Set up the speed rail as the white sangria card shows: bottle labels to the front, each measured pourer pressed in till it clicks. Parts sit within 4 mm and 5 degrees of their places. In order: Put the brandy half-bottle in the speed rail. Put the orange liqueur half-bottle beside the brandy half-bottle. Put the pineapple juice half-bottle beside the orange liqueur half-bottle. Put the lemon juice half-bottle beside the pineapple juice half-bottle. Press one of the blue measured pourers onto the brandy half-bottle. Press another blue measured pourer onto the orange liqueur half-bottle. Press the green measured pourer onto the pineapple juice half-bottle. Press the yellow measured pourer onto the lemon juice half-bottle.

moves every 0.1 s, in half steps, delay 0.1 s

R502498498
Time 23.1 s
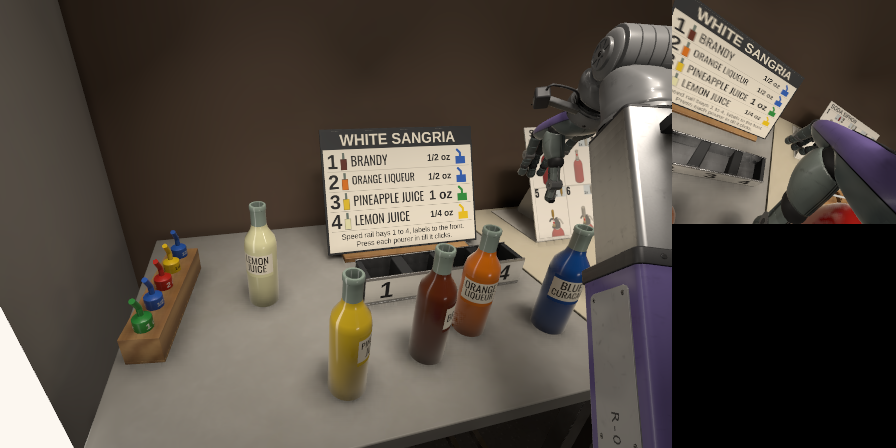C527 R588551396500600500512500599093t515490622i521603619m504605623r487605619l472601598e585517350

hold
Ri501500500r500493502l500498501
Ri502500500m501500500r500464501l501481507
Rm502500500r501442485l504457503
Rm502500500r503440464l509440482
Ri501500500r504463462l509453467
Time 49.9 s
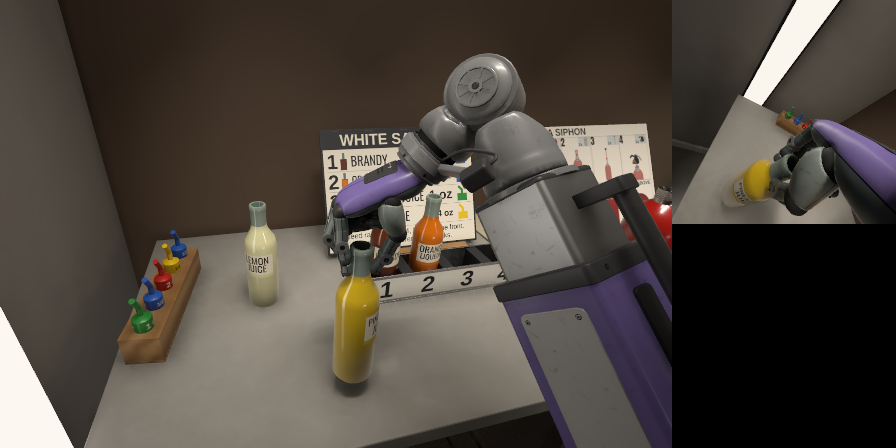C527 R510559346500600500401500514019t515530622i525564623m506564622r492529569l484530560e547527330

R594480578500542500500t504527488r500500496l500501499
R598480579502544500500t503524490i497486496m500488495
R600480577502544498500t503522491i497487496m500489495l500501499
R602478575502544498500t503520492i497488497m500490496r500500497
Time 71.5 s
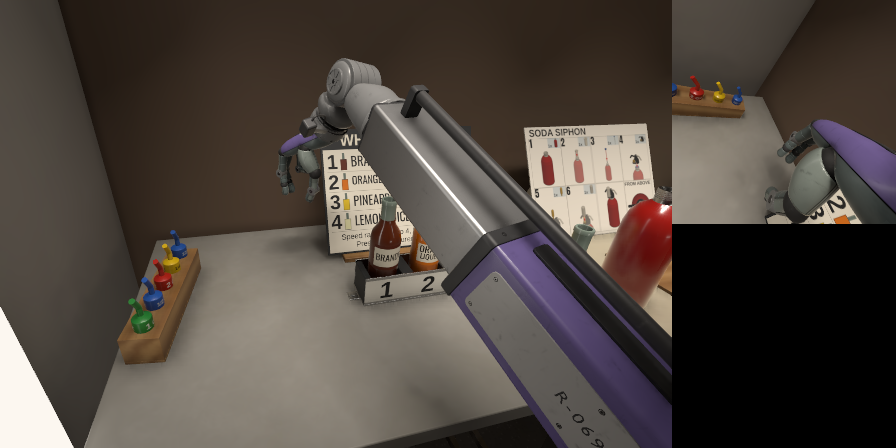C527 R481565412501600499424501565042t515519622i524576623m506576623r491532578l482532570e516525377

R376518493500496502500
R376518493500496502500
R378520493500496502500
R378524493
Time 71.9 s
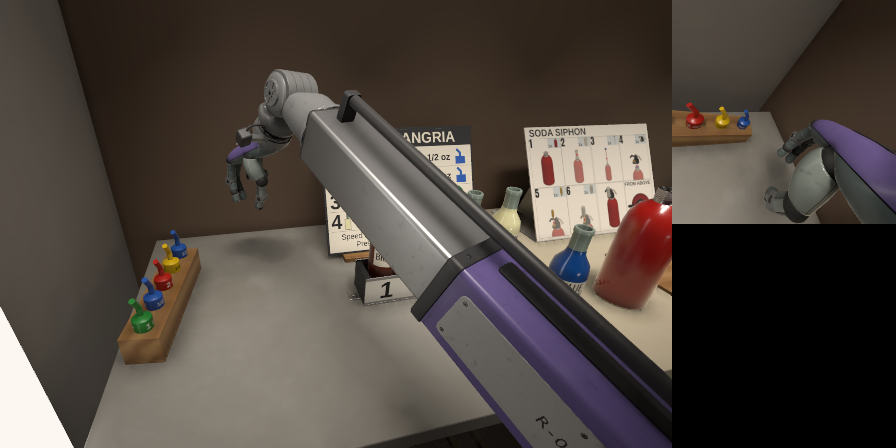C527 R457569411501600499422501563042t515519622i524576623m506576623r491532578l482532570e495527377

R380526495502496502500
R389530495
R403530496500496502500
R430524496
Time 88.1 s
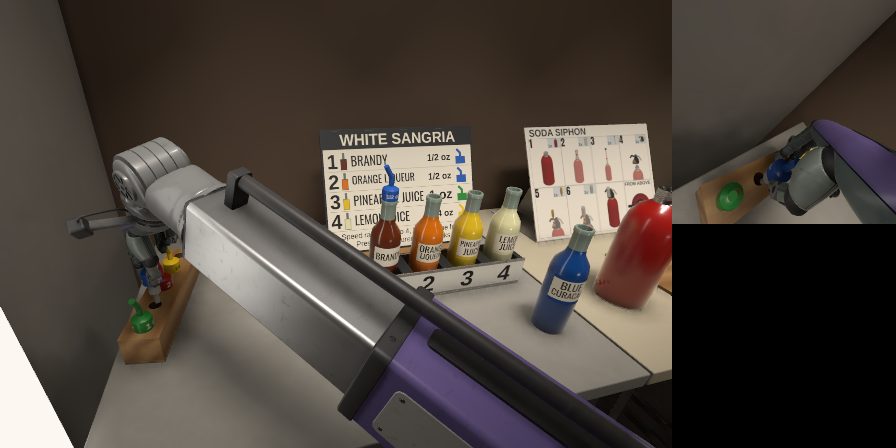C527 R429583371500600500437500578021t515529622i525565623m506565623r492529569l483530559e469540338

R608446498500498500500t502521492m500488495l501501499
R616448500t502520493i498489498m500489496r500500497l500501499
R616448500t502519493r500500497
R615448504i499490497
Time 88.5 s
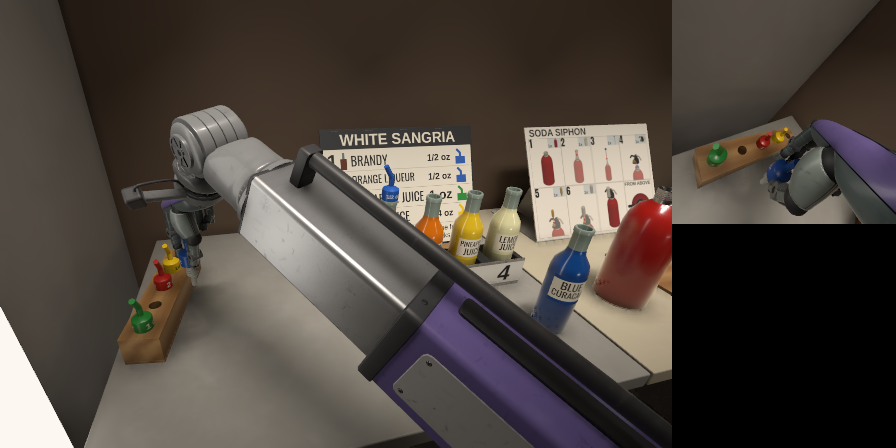C527 R447573370499600501436499577022t515529622i524565623m506565623r492529566l483531557e487533337

R616448506t502518494i499491498m499490496
R616448508t502517495i499492498m500491497
R617448510t502516495m500492497
R615446515498502498500i498493498
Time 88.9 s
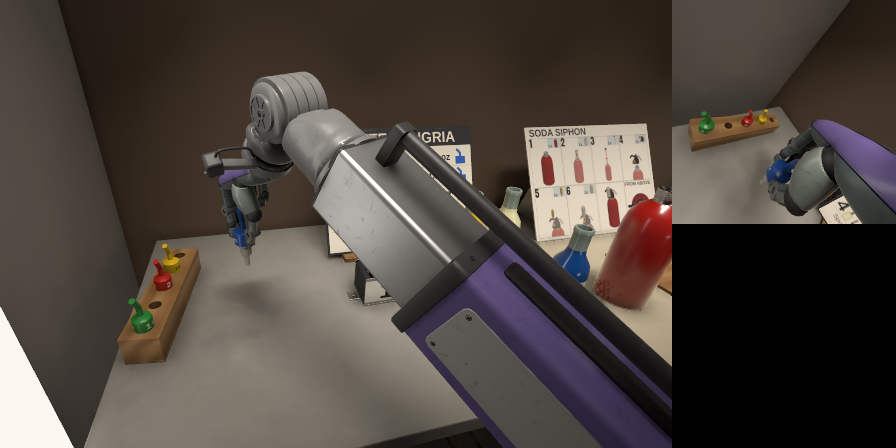C527 R469564371499600501436499577022t515528622i524564623m506565623r492528564l483531556e506526337

R614446519t502516495
R613444523t502515495i499494498
R612446526
R612446529
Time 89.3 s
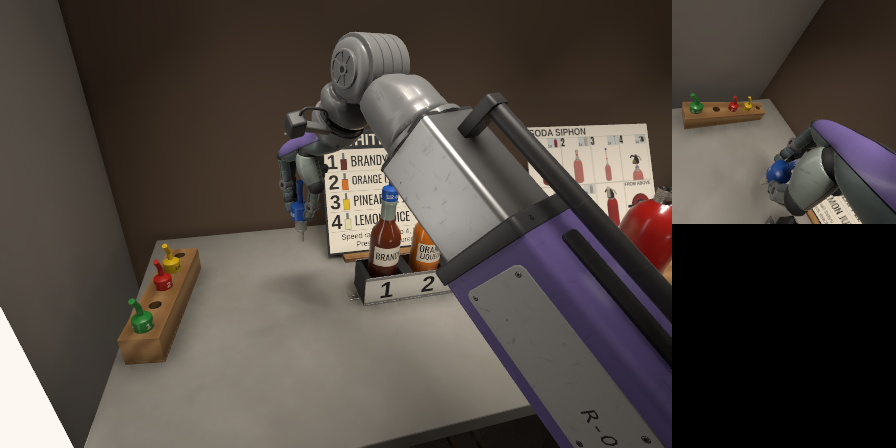C527 R490554375499600500437500578022t515528622i524564623m506565623r492528564l483531556e524518339

R613446533t502517495
R612448536502502498500t502518494i498493498
R613452540
R613458542i498492498m499491497
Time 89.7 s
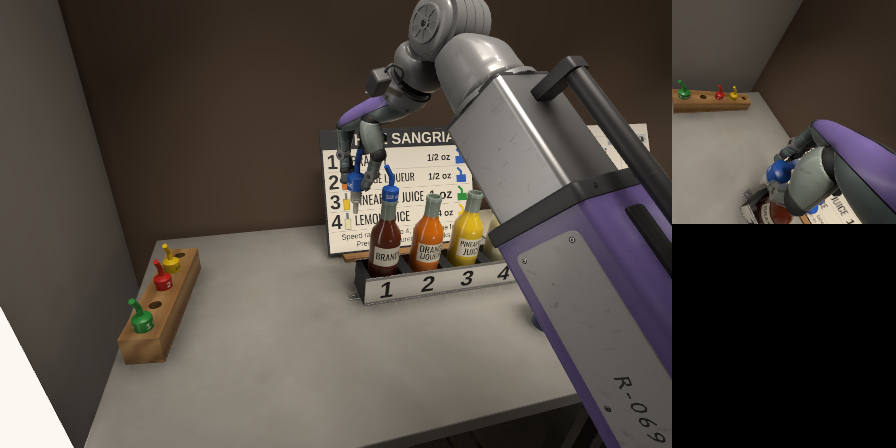C527 R512544381499600500437500578022t515528622i524564623m506565623r492528564l483531556e541509344

R612472548t503521493i499489498m499489496
R610490557t503523491i498488497m499488495
R599508563500502498500t503524491m500488495
R584518568t502522492
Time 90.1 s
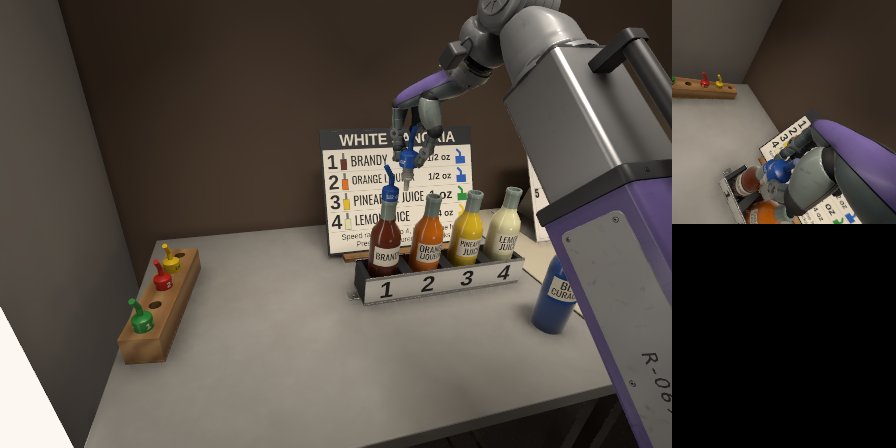C527 R532538390500600500437500578022t515528622i524564623m506565623r492528564l483531556e558504352

R564520560i499489497
R542514544
R526508525
R515504513
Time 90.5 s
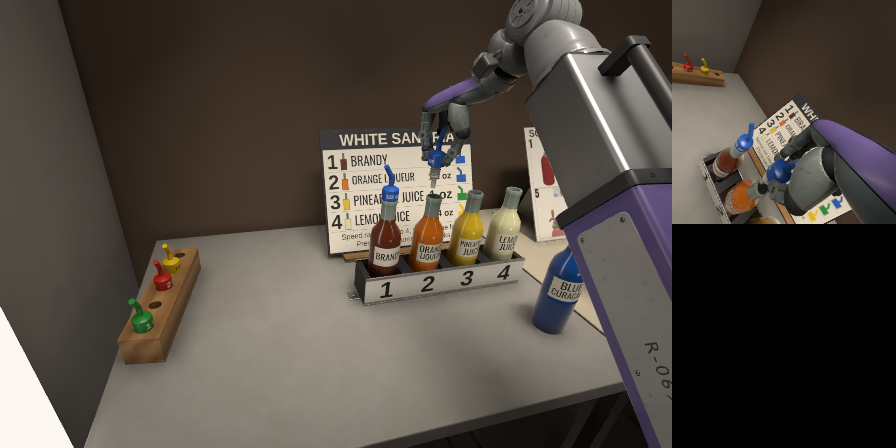C527 R545542401500600500438500578022t515528622i524564623m506565623r492528564l483531556e569507362

hold
hold
hold
R502498500
hold
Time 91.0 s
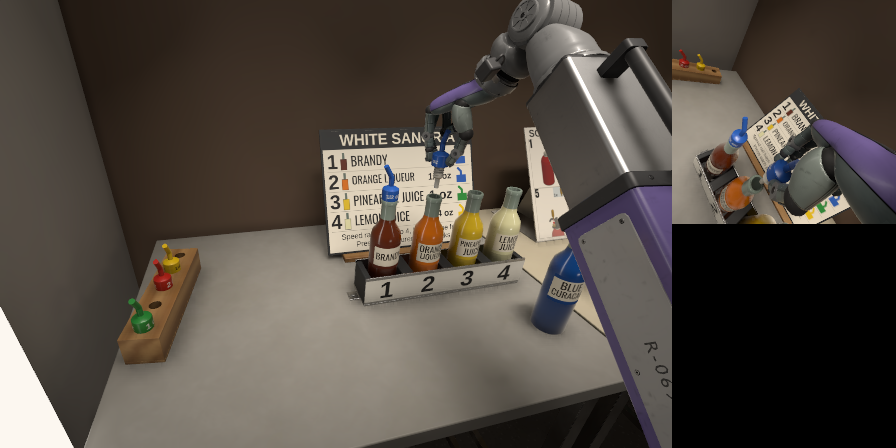C527 R547543403500600500438500579022t515528622i524564623m506565623r492528564l483531556e570507364

R502510498
R503530495
R503548495
R504558497
R502556500
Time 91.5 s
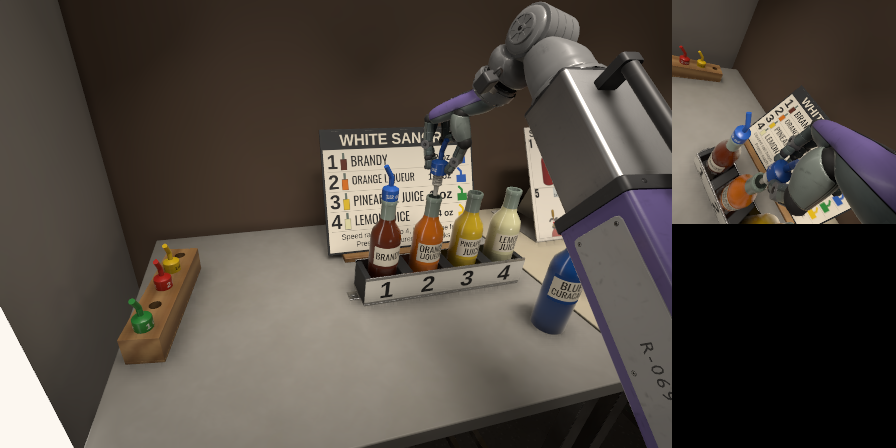C527 R547548403500600500438500579022t515528622i524564623m506565623r492528564l483531556e570512363

R502548500
R502540498
R502534498
R504526497
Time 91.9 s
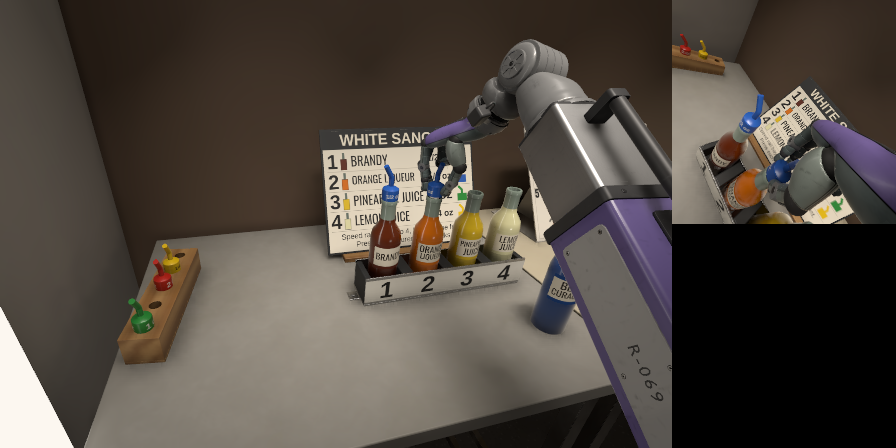C527 R547557403500600500438500579021t515528622i524564623m506564623r492528564l483531556e570520362

R502524500t503525490i498487497m499487495
Rt503529488i497485496m499485494
Rt504531486i497483495m500483493
Rt504532486m500483493
R502518502t504531486
R502508502
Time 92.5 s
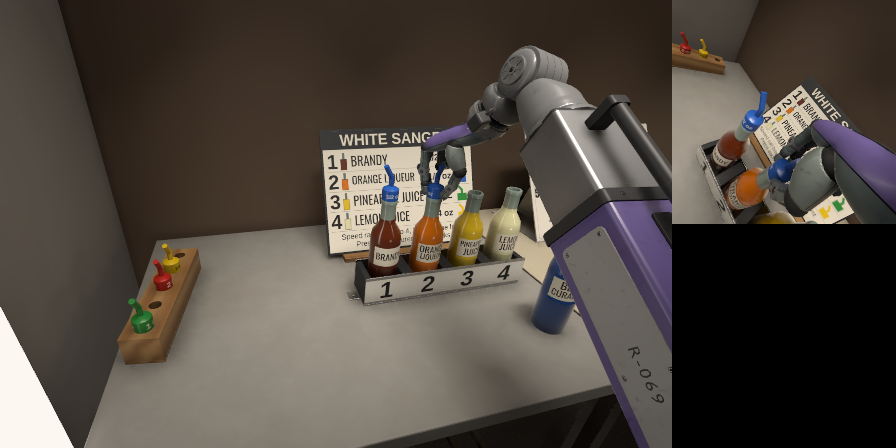C527 R547558403500600501438499579020t515529621i525564623m506565622r492528564l483531556e570522362

R500498502t504530487m500484493
R501494504
R500490502t503528488i497485496m499485494
R502488500t503527489i497487496m499486495
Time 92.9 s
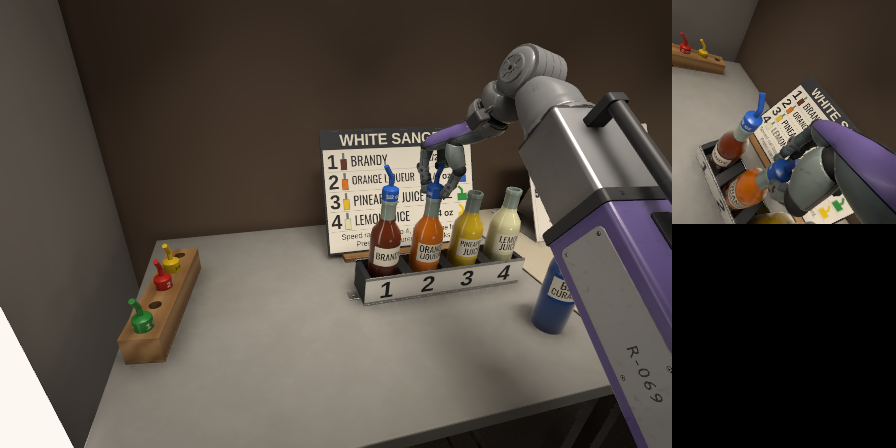C527 R547558403501600500438500579021t515529621i525564623m507565622r492528564l483531556e570521363

R502488498t503525490i497487497m499487495
Rt502524491i497488497
R502492498t502522492m499488495
Rt502521493i498489497m500488496
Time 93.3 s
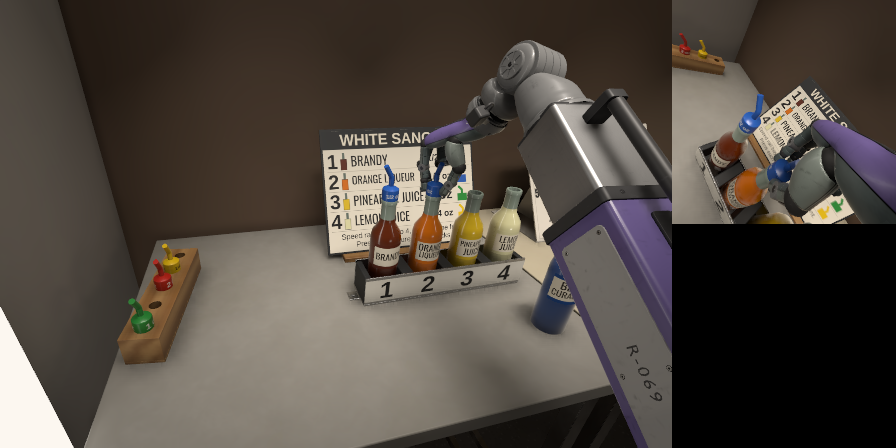C527 R547557404501600500438500579021t515529621i524565623m506565623r492528564l483531556e570520363

Rt502520493m500489496
Rt502519493i498490497m500490496
Ri498491498
hold
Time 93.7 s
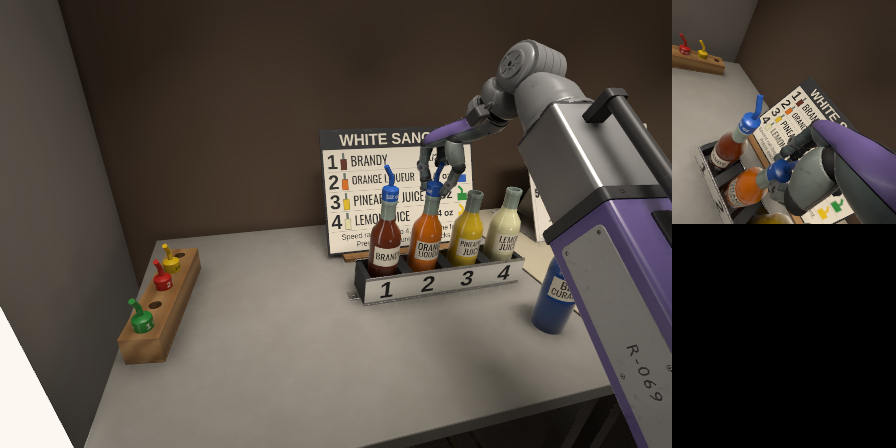C527 R547557404501600500438500579022t515529622i524565623m506565623r492528564l483531556e570520363

Rt501520493i498489498m500489496
R502498498t500510497i499495499m500495498r500500499
R502504498t500499500i500500499m500500499r500499500
R502506498i500501500m500501500r499500500
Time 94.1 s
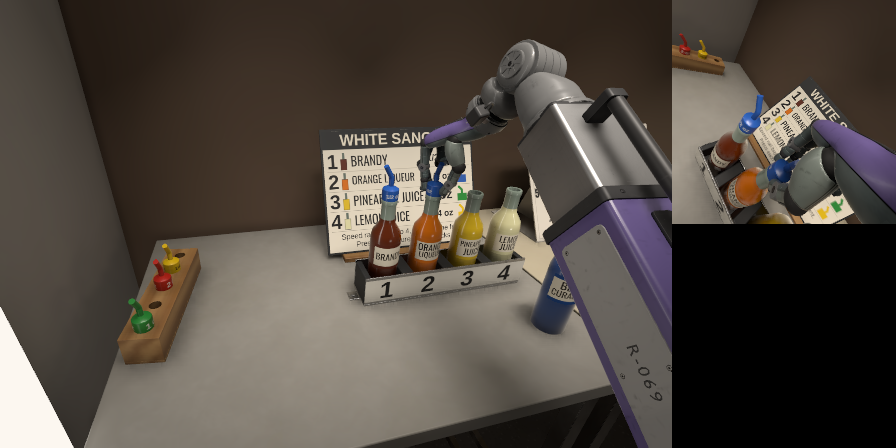C527 R547557404501600500438500579022t515528622i524565623m506566623r492528564l483531556e570520363

Rr500501500
R504500499t500499500i500501500m500501500r500501500
Ri500501500m500502500
R504486499t500495500i500505500m500506500r500500501l500500501
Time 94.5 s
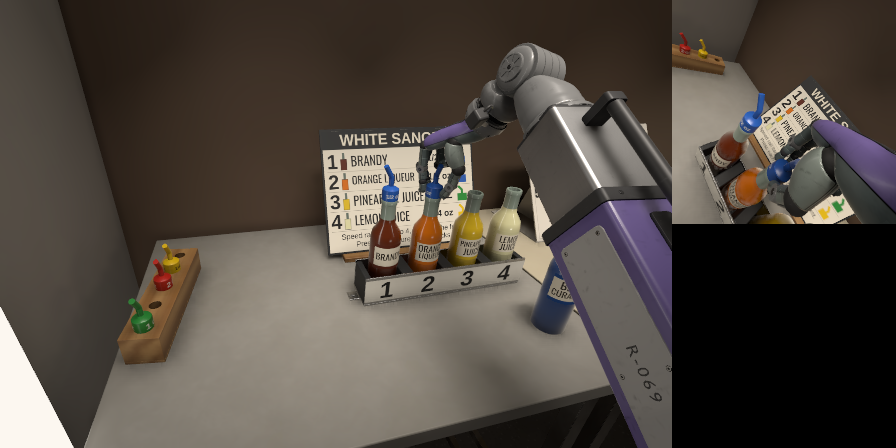C527 R547558404500600500438500579026t515526622i524567623m506567623r492529565l483531557e570521363

R502462498t500492500i499510500m500508500r499501505l500499505
R502436498i499508500m500507500r499501506l500499507
R502422498i500504500l500500506
R493424495500498500500t500499500r500501503l500501504
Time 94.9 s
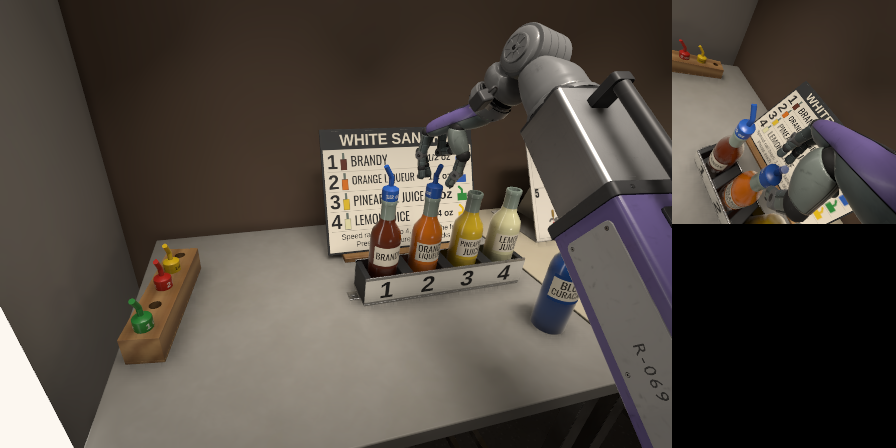C527 R547550404501600500438500579042t515519622i524576623m506576623r492530571l483530562e570515363

R475438489500494500500r500501503l500501503
R448456478498490500500r500501503
R420466468500486502500r500501503l500501502
R399478458500484502500r500501503l500501502
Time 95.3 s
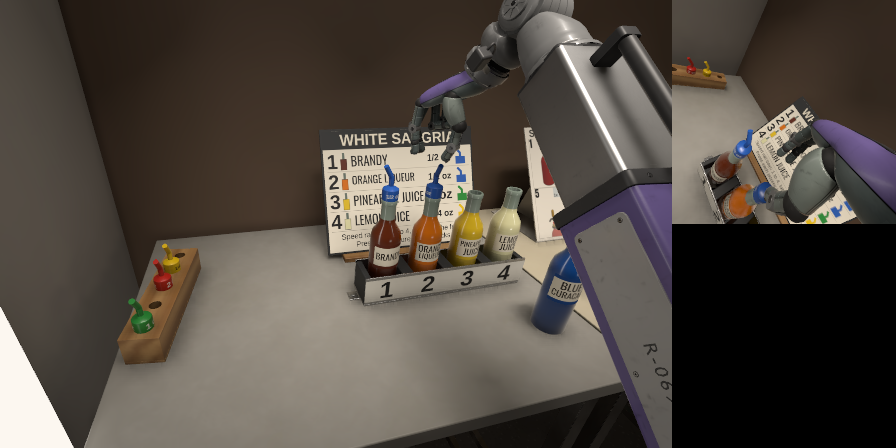C527 R540539401501600500435501576043t515519622i524576623m506577623r492531575l482531565e566504363

R390490454500482502500r500500503l500501505
R390506454500480500500
R389520456500480500500
R391534456498482502500
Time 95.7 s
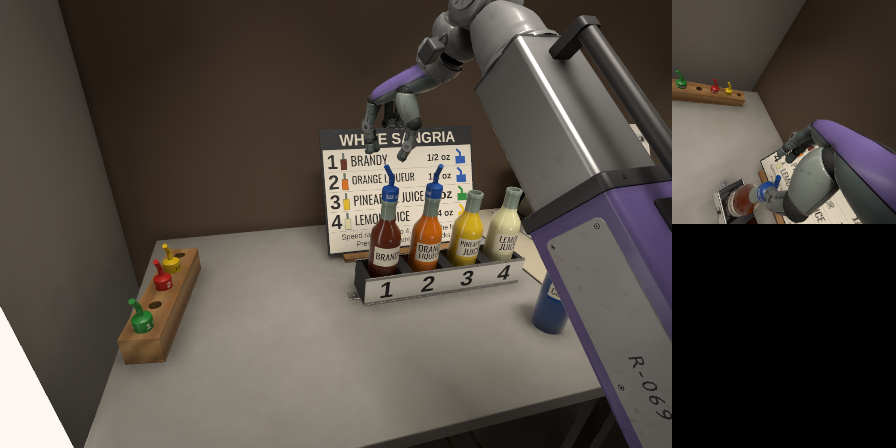C527 R519538393501600500426500567043t515519622i524576623m506577623r492531578l482532570e551503358

R395542457498482502500
R397548458498482502500
R398550460500482502500
R398554460500482502500
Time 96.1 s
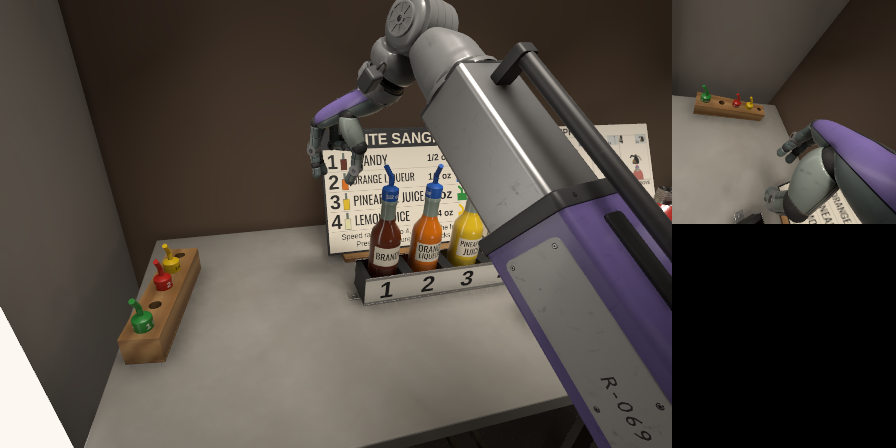C527 R498546385501600500419501558043t515519622i524576623m506577623r492531579l482532570e535509354

R398554460500482502500
R397554458500482502500
R395552459500482502500
R395548459500482502500
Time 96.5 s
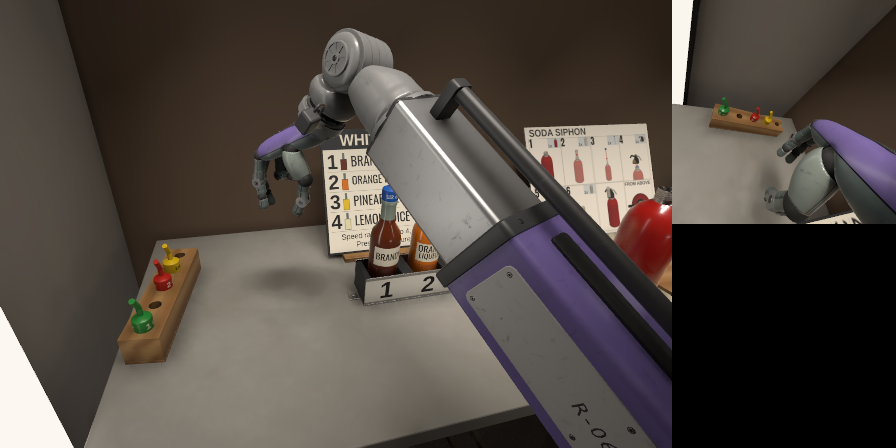C527 R478557377501600500412501548043t515519622i524576623m506577623r492531579l482532570e519518350

R393546459500482502500
R393542459500482502500
R395542459498480502500
R393542459498482502500
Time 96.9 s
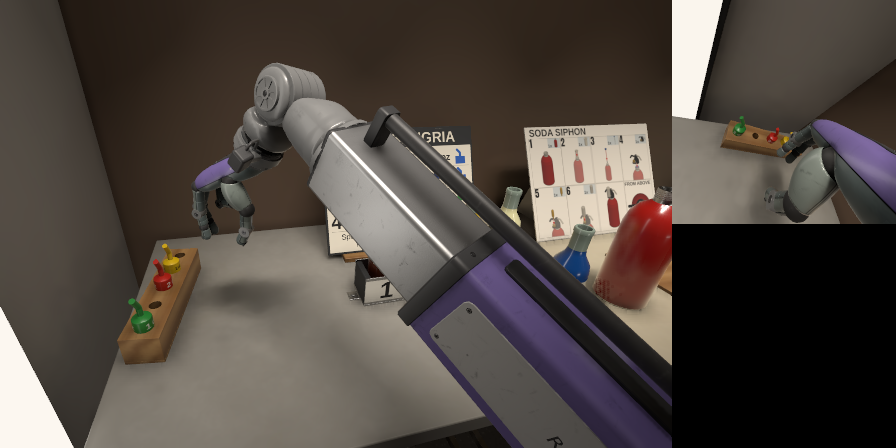C527 R460564370501600500408501539043t515519622i524576623m506577623r492531579l482532570e502525346

R393542457500482502500
R400542460500484502500
R411540466500484502500
R429534474500488502500
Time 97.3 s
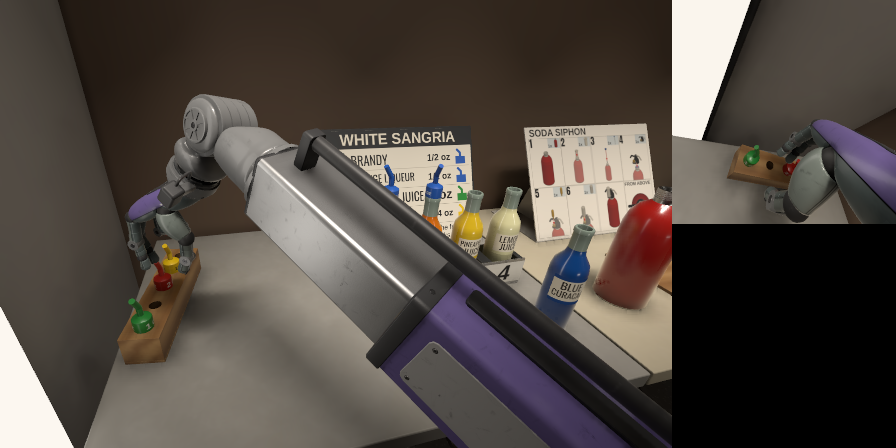C527 R437574361501600500403501526043t515519622i524576623m506577623r492531579l482532570e485532343

R451524482500492502500
R473514489
R487506495498498502500
hold
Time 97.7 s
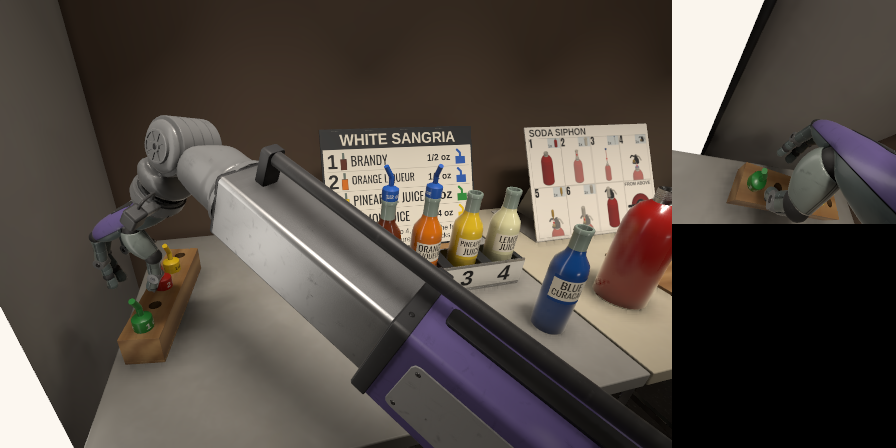C527 R428578358501600500402501521043t515519622i524576623m506577623r492531579l482532570e476536341

R500500500
hold
hold
R502502500i500497500m500499500
R502522500t500501500
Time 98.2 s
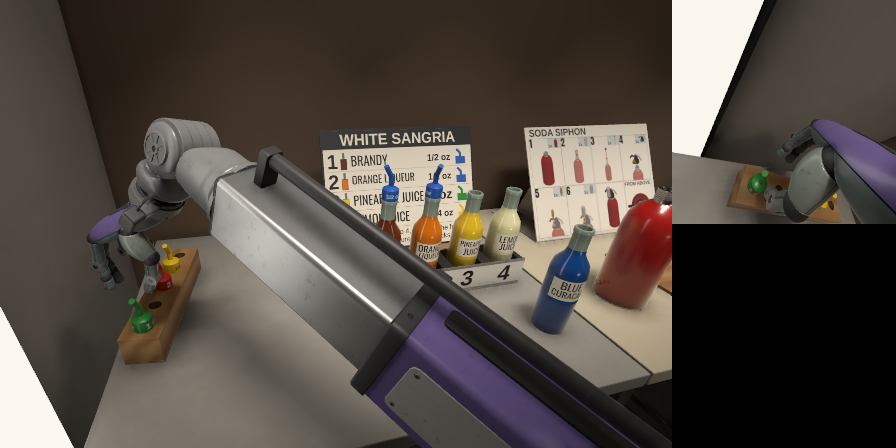C527 R428579357500600500402500521043t515519622i524576623m506577623r492531579l482532570e475537341

R500546500t500506499i499495499m500496499r500500498l500500499
R500566502t500501500i500499500m500498500r500500499l500500501
R502572502t500501500i500501500
R502562502
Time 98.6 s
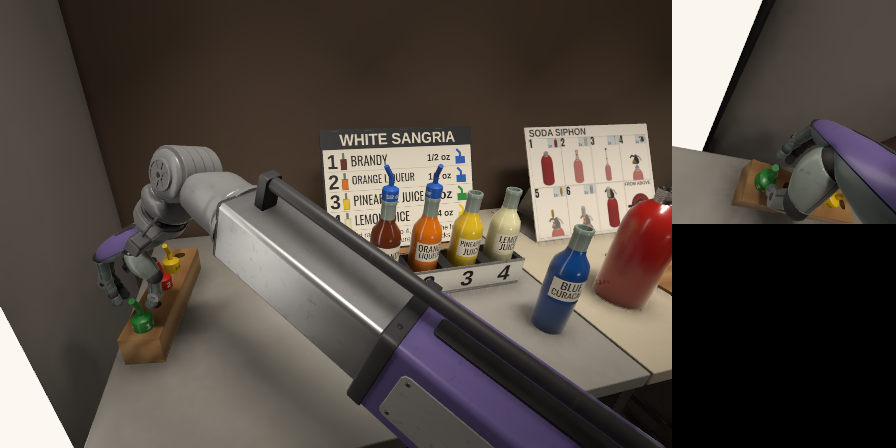C527 R427588358500600500402500521037t515522622i524572623m506574623r492531578l482532570e475543341

R502548500
R502526500
hold
hold
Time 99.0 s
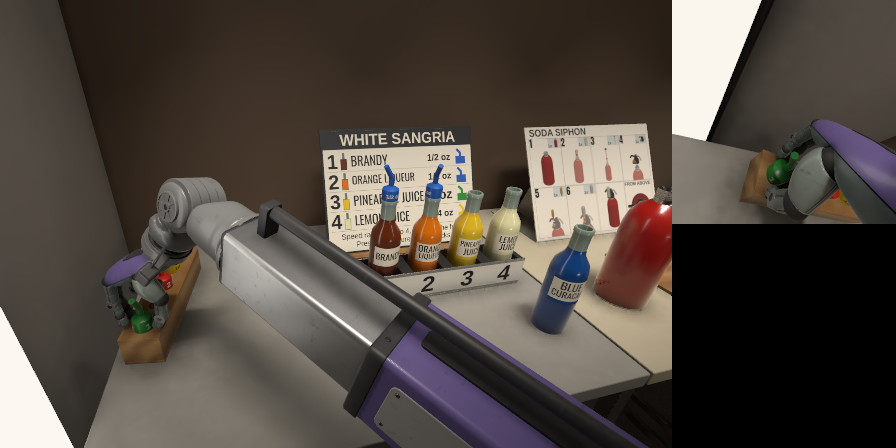C527 R427597358500600500402500521038t515521622i524574623m506574623r492531578l482532570e475552341

hold
Rt500503500i500496500m500496500
Rt500507500i500494500m500492500
Rt500509500i500494500m500494500
Rt500504500i500494500m500494500
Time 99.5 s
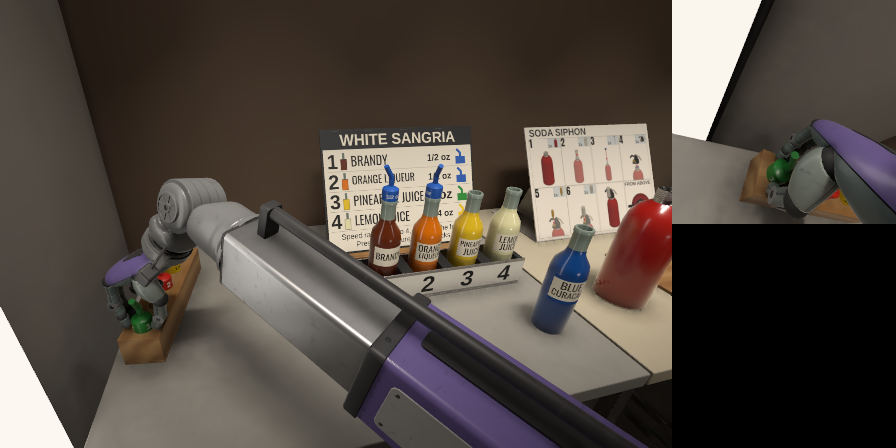C527 R427597358500600500402500521028t515526622i524569623m506568623r492531578l482532570e475552341

Ri500495500m500495500
Rt501509497i499494499m500494498r500500498l501500499
Rt502522491i498490497m500490495r500499496l501500497
Rt503530487i498487496m500487493l502499496
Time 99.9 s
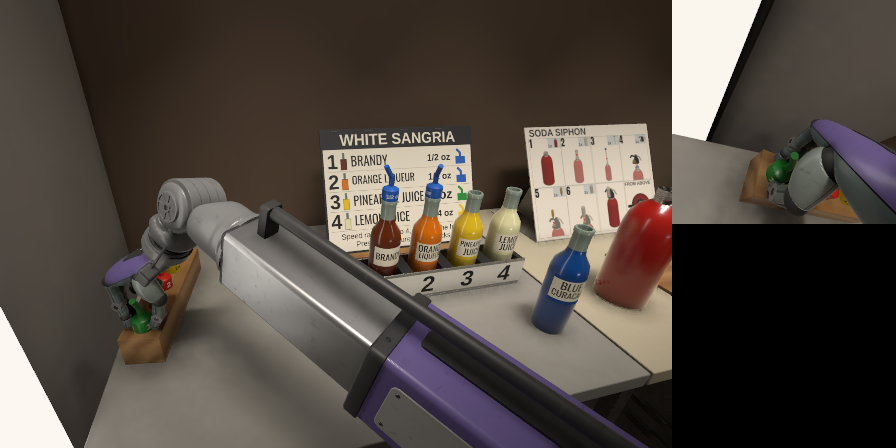C527 R427597358500600500402500521023t515527622i524565623m506565623r492531578l482532570e475552341

R502490500t503528488i498486496r500499496l502499496
R502472500t503527489i498484496m499485494r500499496l502499496
R502452500r500499496l501499496
R502436500r500499496l501499496
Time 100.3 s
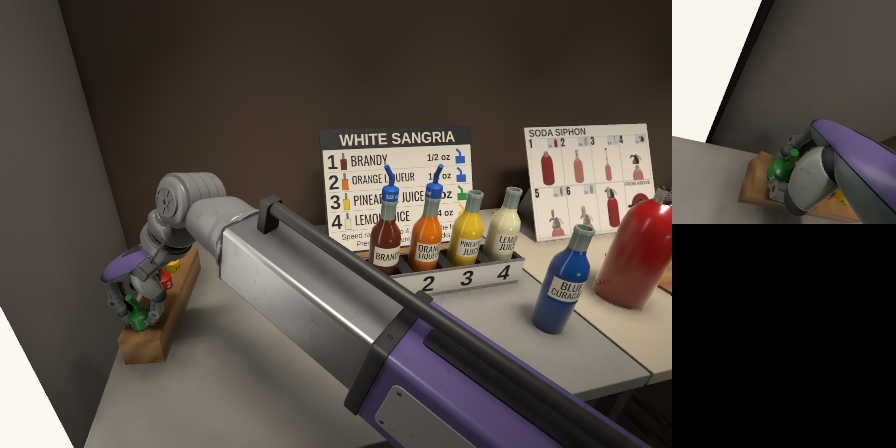C527 R427594358500600500402500521021t516530621i524566623m506565622r492530573l484530564e475551341

R513436501500504500500r500499496l501500497
R534444507500510500500t502526489i498485496m500486495r500499496l501500497
R564454515500518500500t502525490i498486496m500487495r500499496
R590458522500524500500r500499496l500501498
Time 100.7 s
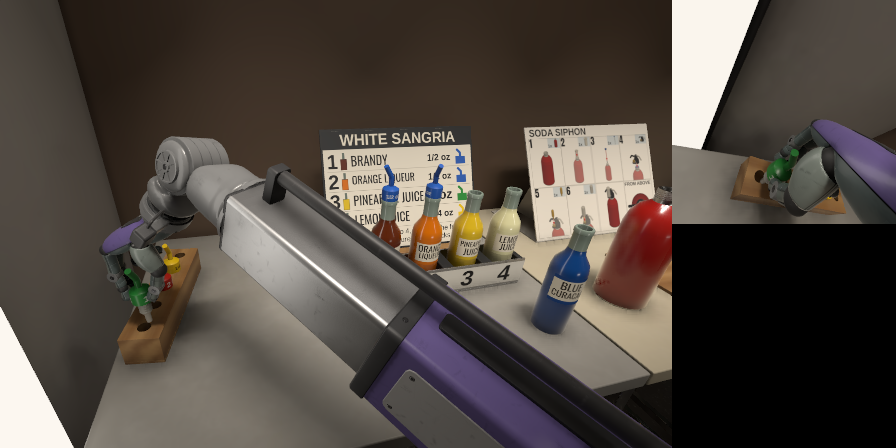C527 R431583359500600500403500525021t516529621i524566623m505565623r492529569l484530560e477541341

R605458525500528500500t502524491r500500496
R614460527500530498500t502523491i498487497m500488495l500501499
R616458527500532498500r500500497
R616458527500532498500
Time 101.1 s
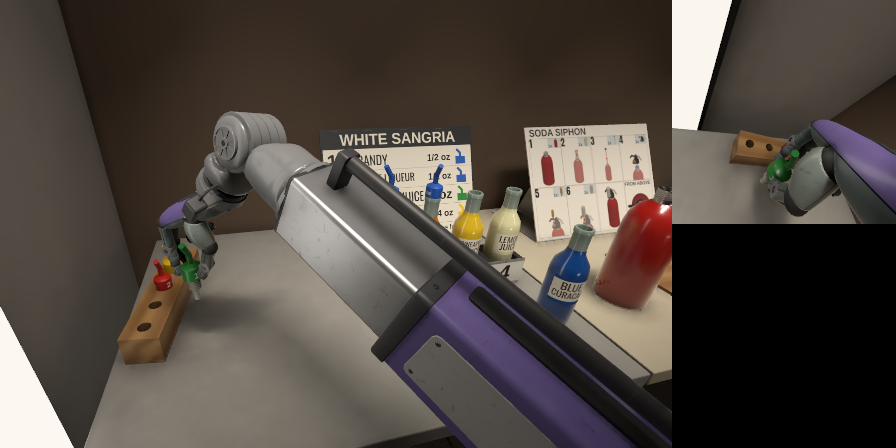C527 R451575364500600500409500542021t515529621i524566623m505565623r492528566l483531557e493535340

R616458527502532498500
R616458527502530498500t502522492r499501498
R616458527500530498500i498488497m500489495
R614456525500532500500t502521492
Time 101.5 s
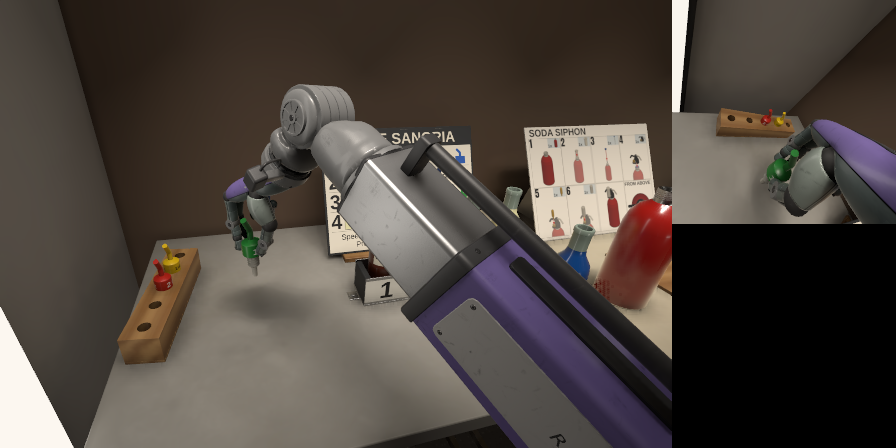C527 R473567369500600500420500560021t515529621i524565623m505565623r492529565l483531557e511529339

R614454525500532498500m500489496r500500498
R614452525500532498500
R614452527500532498500t502523492i498487497
R614452527500532498500
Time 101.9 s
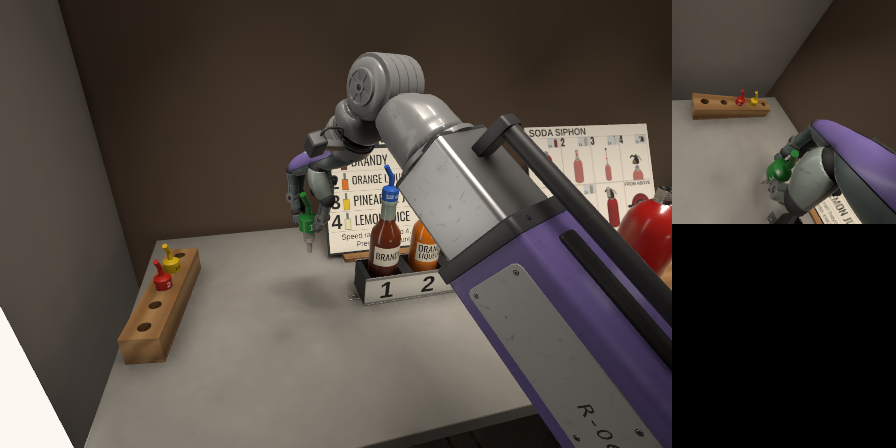C527 R494559374499600500434500575021t515529621i524565623m506565623r492529564l483531557e526523338

R614450527502532498500
R614450527502532498500
R612452529500532498500t502521492i497488497
R613452533500530498500t502520493i498489497m500489496
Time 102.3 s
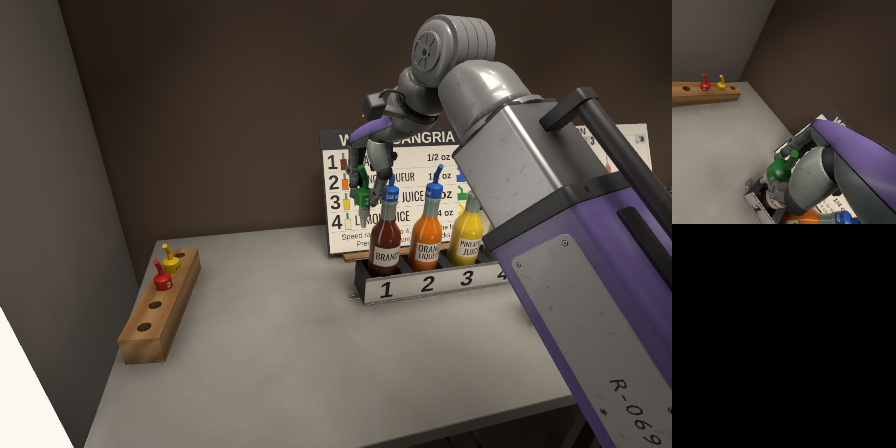C527 R515549379499600500452500587021t515529622i524565623m506565623r492529564l483531557e540516339

R612454536500530498500t502519493i498489497m500490496
R612458538500532498500
R613464544500532498500
R613470550500532498500t502521492i498488497m500489495
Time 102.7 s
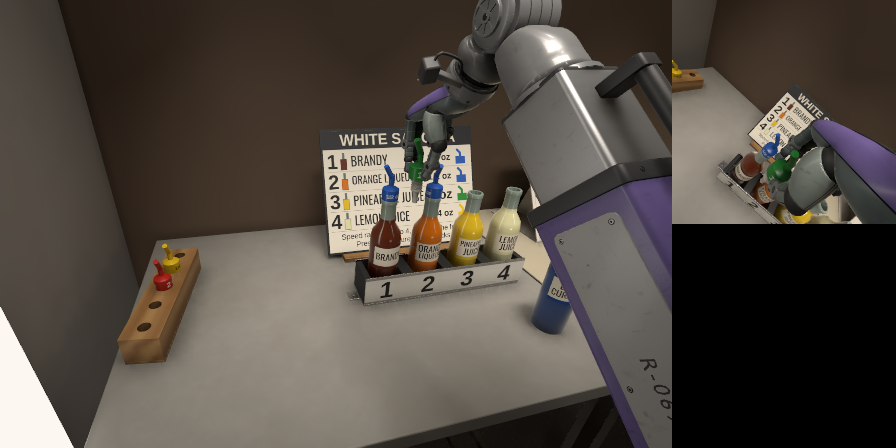C527 R536541386499600500470500596022t515529622i524566623m506565623r492529564l483531557e553508342

R610482559502532498500t502523491i498487497m500488495
R606492566502532498500
R596506570502532498500t502524490i498486496
R580516569500528498500t502523491
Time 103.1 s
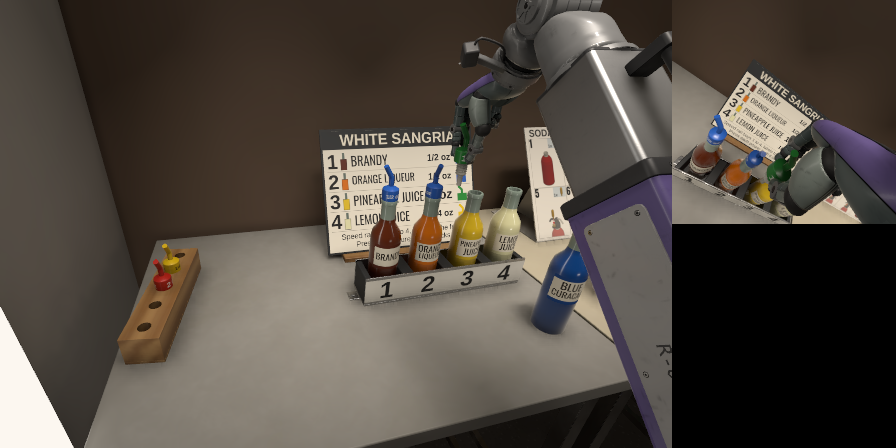C527 R557538397500600500491500600022t515529622i524566623m506565623r492529564l483531557e565505350

R562520561500522500500
R540518545502516500500
R524512528502510498500t502524490m500487495
R513506514502506498500t502525490
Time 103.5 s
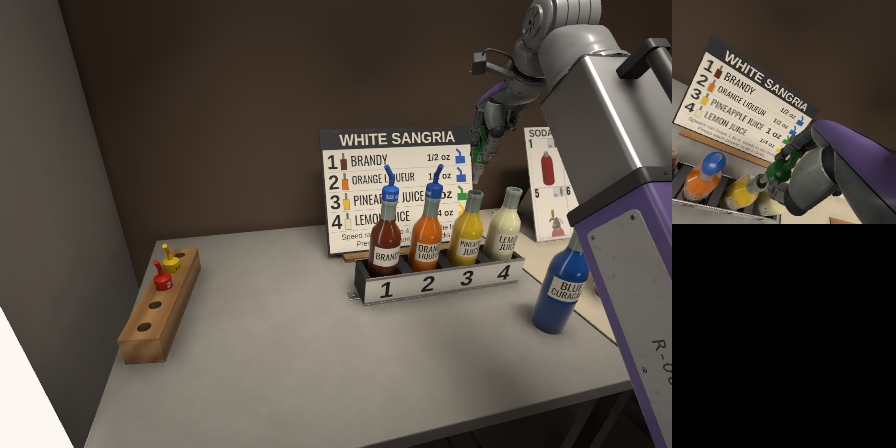C527 R567542408499600500504500600021t515529622i524565623m506565623r492529564l483531557e572507360

R508502507
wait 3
Rt503524491
R502502498
R504520497
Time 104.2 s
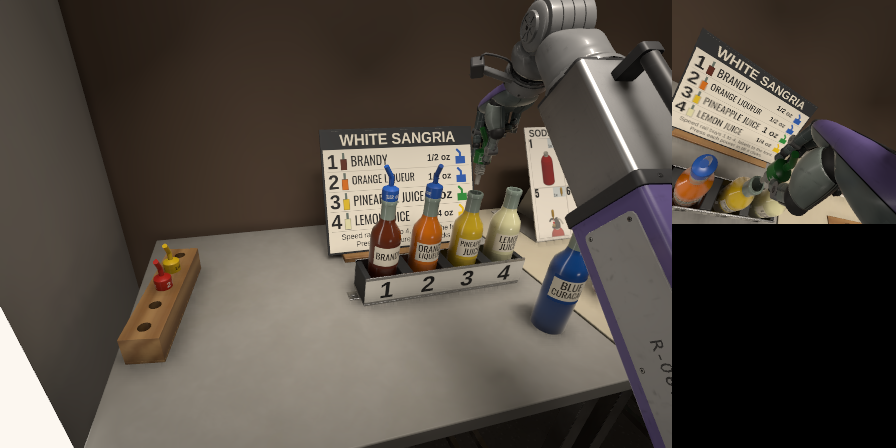C527 R568543409500600500506500600022t515529622i524565623m507565623r492529564l483531557e572508361

R505540495
R505554495
R503556495
R502552498
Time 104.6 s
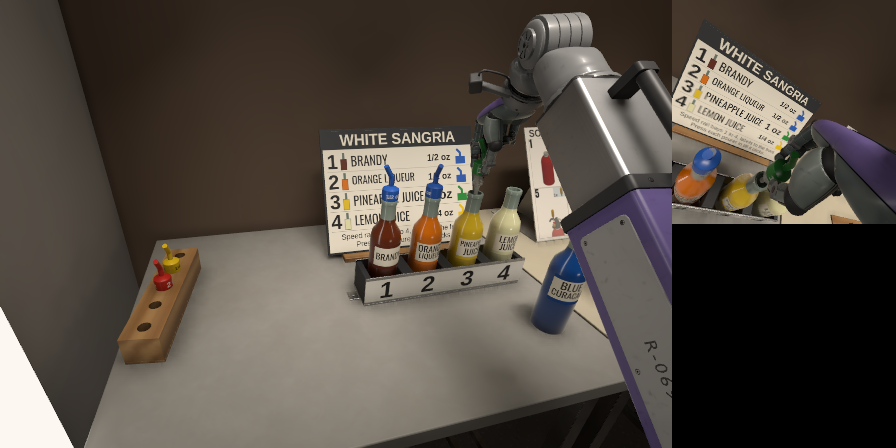C527 R569549409500600500506500600022t516529622i524565623m507565623r492529564l483531557e573513360

R502544498t502523491i498487497m499488495
R502538500
R502530500
R502526500
